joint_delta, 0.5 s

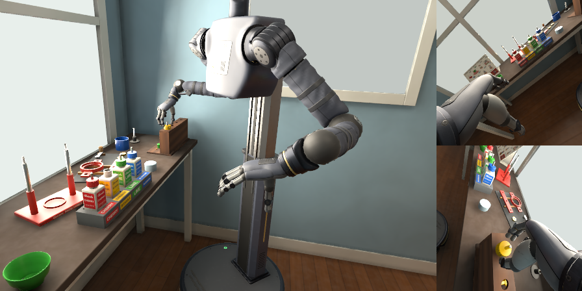R joints -48 13 63 110 -100 76 114, 138 -514 956, -1 0 -100, 97 26 -1, 47, tips 15 16 125, 24 78 126, 6 78 126, -10 40 66, -21 39 59. L joints -36 32 46 109 96 -81 -72, 291 431 1015, 18 -19 -96, -65 72 -26, 96, tips 15 12 123, 21 -106 124, 4 -106 125, -13 -107 122, -28 -104 102. Torso joints 873. Base. Camera 667 908 1362, -49 -81 -33, -86 51 4

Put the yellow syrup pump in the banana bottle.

R507496488485492490486489t500509500i500491500m500490500r499500500l499500499 B500500500
